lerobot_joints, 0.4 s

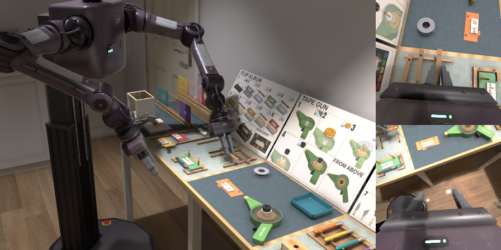R joints 25 94 -57 121 -30 -8 -100, 421 -332 144, 43 26 -86, 50 -87 -1, 71. L joints 76 27 -115 78 -24 -10 -87, 591 45 48, 39 -37 -84, -69 -73 0, 13. Torso joints 820. Camera 899 -1435 771, -29 88 -38, 95 31 0
{"right_j1.pos": 25.4, "right_j2.pos": 94.3, "right_j3.pos": -56.8, "right_j4.pos": 121.0, "right_j5.pos": -30.2, "right_j6.pos": -7.6, "right_j7.pos": -100.4, "right_grip.pos": 65, "left_j1.pos": 75.8, "left_j2.pos": 27.1, "left_j3.pos": -114.8, "left_j4.pos": 77.9, "left_j5.pos": -23.9, "left_j6.pos": -10.0, "left_j7.pos": -86.6, "left_grip.pos": 12, "t1.pos": 819.8}

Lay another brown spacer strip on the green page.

{"right_j1.pos": 25.5, "right_j2.pos": 94.3, "right_j3.pos": -56.8, "right_j4.pos": 121.0, "right_j5.pos": -30.3, "right_j6.pos": -7.6, "right_j7.pos": -100.4, "right_grip.pos": 65, "left_j1.pos": 78.0, "left_j2.pos": 28.6, "left_j3.pos": -113.8, "left_j4.pos": 80.8, "left_j5.pos": -26.3, "left_j6.pos": -10.3, "left_j7.pos": -85.5, "left_grip.pos": 10, "t1.pos": 819.8}
